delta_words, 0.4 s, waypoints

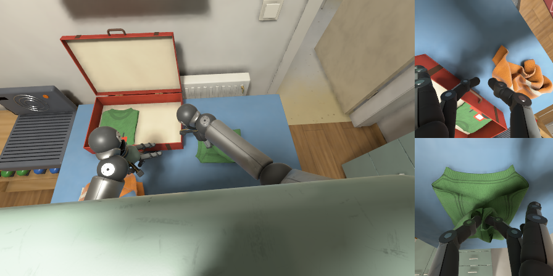R 19 762 361, 37 93 2, -7 1 100, 3, tips 0 -13 145, 23 86 142, 0 8 147, -23 78 145. L -270 679 208, 0 100 -1, -72 -1 -69, 14, tips 0 17 145, 23 -100 131, 0 -15 147, -23 -102 129. Base. Head -5 64. Camera 820, 0 90 44, 100 0 0

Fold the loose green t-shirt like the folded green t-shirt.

R left 2 down 2 tipaway 0 close 3t500513494i500503498m500479489r500501500 L right 0t500500500i500497497m500500501r500500501 B500500500
